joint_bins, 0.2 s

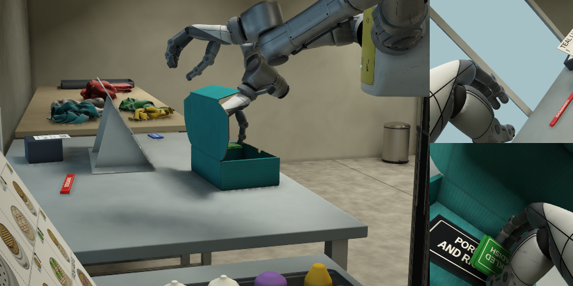R joints 74 30 -93 119 30 -73 92, 530 84 876, -1 0 -100, 90 44 -1, 50, tips 13 16 134, 25 82 135, 6 82 135, -11 81 132. L joints 74 102 -94 126 -9 -29 104, 622 383 1111, 56 0 -83, -81 21 -55, 34, tips 14 -26 134, 25 -76 135, 6 -76 136, -12 -76 131. Torso joints 722. Base. Camera 416 1770 1182, 9 -98 -18, -100 -9 0

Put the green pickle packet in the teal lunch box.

122 123 123 117 120 134 127 87 128 128 128 128 128 128 128 128 128 128 128 128 128 128 128 128 129 128 128 84 128 128 128 128 128 128 128 128 128 128 128 128 127 128 128 128
